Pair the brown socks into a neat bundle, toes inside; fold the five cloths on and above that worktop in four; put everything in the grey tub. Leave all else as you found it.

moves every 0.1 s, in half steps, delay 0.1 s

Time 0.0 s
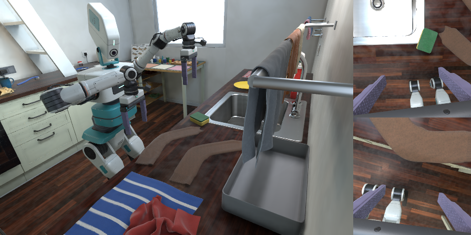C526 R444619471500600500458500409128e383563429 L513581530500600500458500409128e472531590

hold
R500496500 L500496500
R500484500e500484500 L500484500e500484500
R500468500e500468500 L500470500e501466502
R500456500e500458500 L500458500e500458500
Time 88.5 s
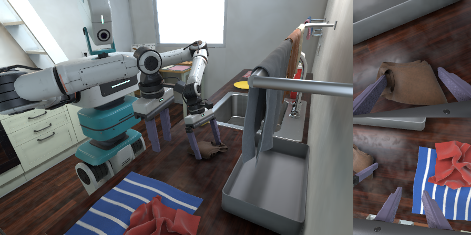C526 R483590385505600508446509416049e410531354 L527630429524594475427501431125e525539514

L495506505
L495506504499500502497
L495504505
L495504505501500502497
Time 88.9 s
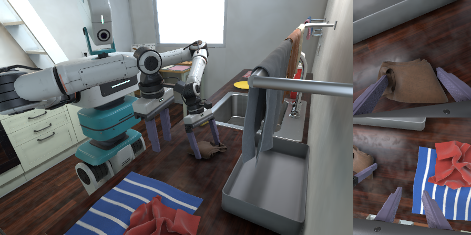C526 R483590385505600508446509416049e410531354 L526630430525594475427501431119e525539515

hold
L497506503499500504497
hold
L498504501499498502497
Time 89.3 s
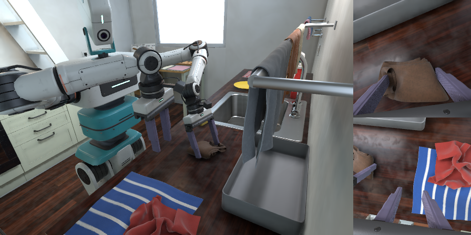C526 R483590385505600508446509416049e410531354 L526630430524594475427501432113e525539515

L498506501
L498506501501500502497e499496498
hold
L498504501499500504497
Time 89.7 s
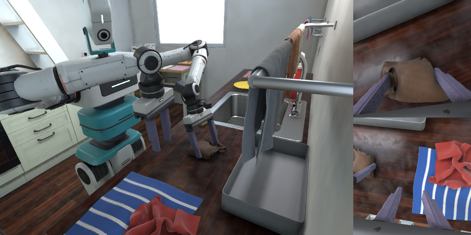C526 R483590386505600508446509416049e410531354 L526630430525594476427501431108e525539515

hold
L498506501499500502497
hold
L498504501499500502497
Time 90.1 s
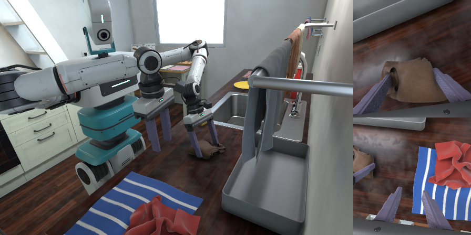C526 R483590386505600508446509416049e410531354 L526630431525594475427501431102e525538515

hold
L498506501499500502497
hold
L498506501501500502497
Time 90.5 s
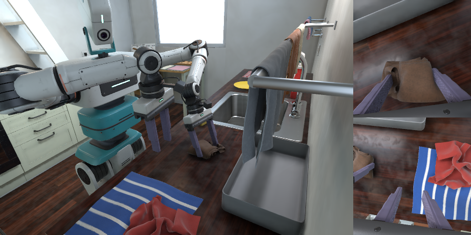C526 R483590386505600508446509416049e410531354 L526630431525594475427501431096e525538515

hold
L498504499499500504497
hold
L498506501499500502497
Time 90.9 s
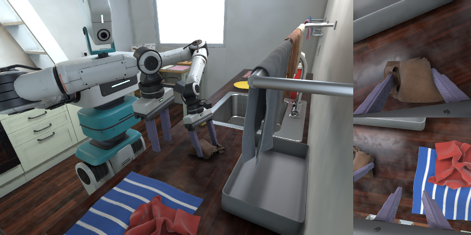C526 R483590385505600508446509416049e410531354 L526630430524594476427501431091e525538514

hold
L498506501499500502497
hold
hold
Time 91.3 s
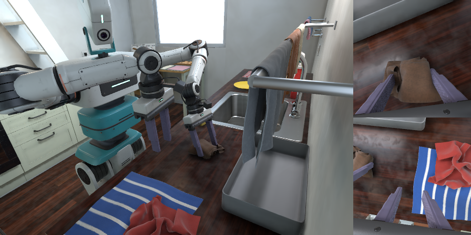C526 R483590386505600508446509416049e410531354 L526630430525594475427501431085e525538515

L498506501501500502497
hold
L498504501499500502497
hold
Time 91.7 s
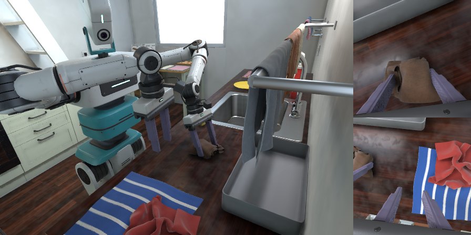C526 R483590385505600508446509416049e410531354 L526630431525594476427501431080e525538514

L498506501499500502497
hold
hold
L498506501501500504497
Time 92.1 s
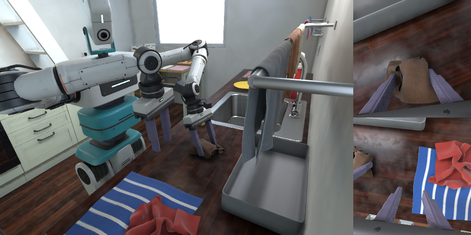C526 R483590386505600508446509416049e410531354 L526630431525594475427501431077e525538515

hold
L498506501499500502497
hold
L498506501499500502497
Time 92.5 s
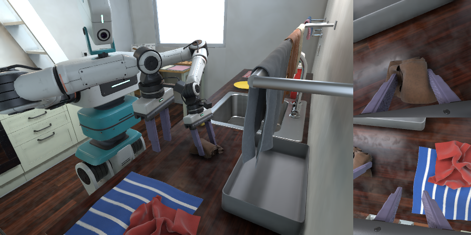C526 R483590386505600508446509416049e410531354 L526630431525594475427501431072e525538515

hold
L498506501501500502497
hold
L498506501499500502497
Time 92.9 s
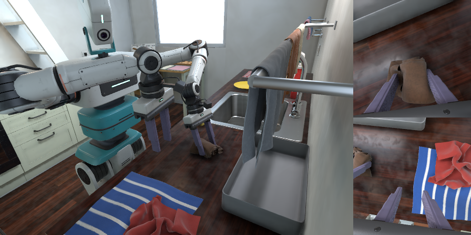C526 R483590386505600508446509416049e410531354 L526630431525594476427501431066e525538515

hold
L498506501501500502497
hold
hold
